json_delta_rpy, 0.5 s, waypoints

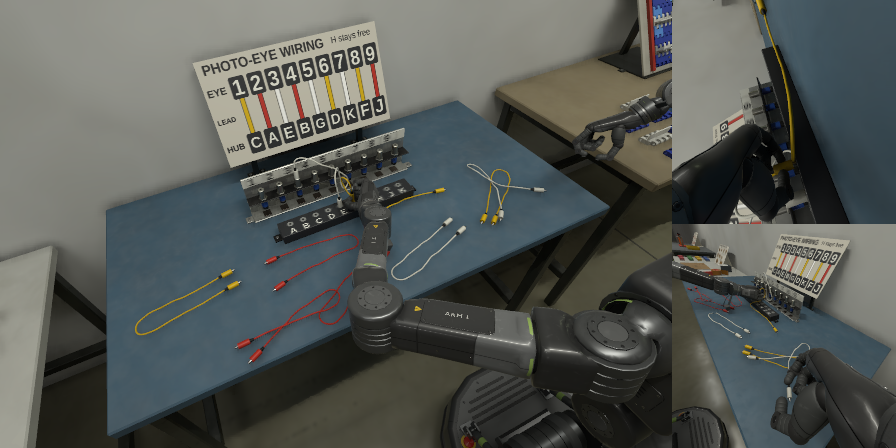R 430 -274 162, -27 39 -88, 82 57 1, 9, tips 17 30 107, 18 64 107, 7 44 74, -10 40 66, -21 39 60. L 708 306 50, 82 40 -40, -47 88 -9, 1, tips 16 -35 105, 19 -57 107, 6 -45 62, -10 -43 56, -22 -42 50. Base. Camera -7 620 785, 63 -23 -74, -40 -91 -6

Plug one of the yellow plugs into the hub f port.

{"right": {"position": {"x": 0.2, "y": 0.1, "z": -0.1}, "rotation": {"roll": -0.1, "pitch": 0.1, "yaw": 0.0}, "grip": 0.10, "thumb": {"thumb_x": -0.1, "thumb_y": -1.0, "thumb_z": -0.5}, "index": {"index_x": 0.0, "index_y": 0.2, "index_z": -0.1}, "middle": {"middle_x": 0.0, "middle_y": 0.2, "middle_z": -0.5}, "ring": {"ring_x": 0.0, "ring_y": 0.0, "ring_z": -0.1}, "little": {"little_x": -0.5, "little_y": 0.0, "little_z": 0.3}}, "left": {"position": {"x": -1.2, "y": 0.6, "z": -15.3}, "rotation": {"roll": -1.0, "pitch": -0.2, "yaw": 0.0}, "grip": 0.00, "thumb": {"thumb_x": 5.3, "thumb_y": -17.8, "thumb_z": -9.7}, "index": {"index_x": 4.4, "index_y": 17.9, "index_z": -11.9}, "middle": {"middle_x": 0.0, "middle_y": 0.7, "middle_z": 0.2}, "ring": {"ring_x": -0.4, "ring_y": 0.5, "ring_z": -0.3}, "little": {"little_x": 0.6, "little_y": 0.5, "little_z": -0.3}}, "base": {"forward": -0.1, "left": -0.2, "turn_left": 0.0}}
